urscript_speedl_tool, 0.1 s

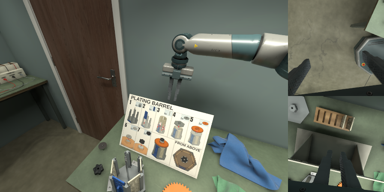R 145 346 522, -4 100 0, 94 4 -34, 20. L -545 251 216, 0 100 0, 100 0 8, 128. Base. Camera 623, 0 54 84, 100 0 0

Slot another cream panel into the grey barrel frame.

speedl(in_tool([0.160, 0.034, 0.156, -0.02, 0.10, 0.29]), a=5) # right
rq_move(216) # right
speedl(in_tool([0.000, 0.000, 0.000, 0.00, 0.00, 0.00]), a=5) # left
rq_move(0) # left
set_base([0.000, 0.000, 0.00])
